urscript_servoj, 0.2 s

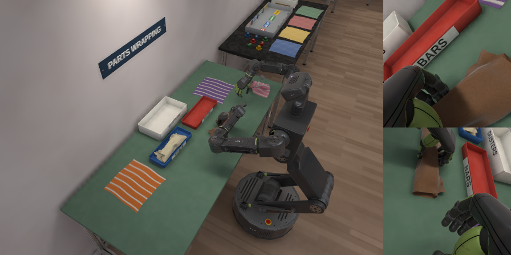R joints 77 68 -61 113 99 -81 -15, 413 -259 137, -9 -15 -99, 50 85 -17, 37, tips 15 21 124, 21 73 125, 4 73 125, -12 74 121, -28 75 109. L joints 75 19 -87 113 40 -91 85, 440 -20 22, -1 0 -100, -99 13 1, 46, tips 18 -11 125, 20 -73 126, 4 -71 126, -13 -70 122, -28 -65 109. Torso joints 343. Base. Camera -76 1225 1407, 37 -58 -73, -85 -52 -1
servoj([1.3422, 1.1816, -1.0634, 1.9720, 1.7274, -1.4157, -0.2577]) # right
rq_move(155) # right
set_thumb([0.015, 0.021, 0.124]) # right
set_index([0.021, 0.073, 0.125]) # right
set_middle([0.004, 0.073, 0.125]) # right
set_ring([-0.012, 0.074, 0.121]) # right
set_little([-0.028, 0.075, 0.109]) # right
servoj([1.3153, 0.3277, -1.5184, 1.9748, 0.6965, -1.5861, 1.4781]) # left
rq_move(133) # left
set_thumb([0.018, -0.011, 0.125]) # left
set_index([0.020, -0.073, 0.126]) # left
set_middle([0.004, -0.071, 0.126]) # left
set_ring([-0.013, -0.070, 0.122]) # left
set_little([-0.028, -0.065, 0.109]) # left
set_torso([0.343])
set_base([0.000, 0.000, 0.0000])

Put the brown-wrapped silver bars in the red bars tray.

rq_move(156) # right
set_little([-0.027, 0.075, 0.109]) # right
servoj([1.3142, 0.3267, -1.5204, 1.9748, 0.6922, -1.5869, 1.4815]) # left
rq_move(172) # left
set_thumb([0.019, -0.057, 0.110]) # left
set_index([0.020, -0.047, 0.118]) # left
set_middle([0.004, -0.056, 0.121]) # left
set_ring([-0.012, -0.062, 0.121]) # left
set_little([-0.028, -0.064, 0.109]) # left
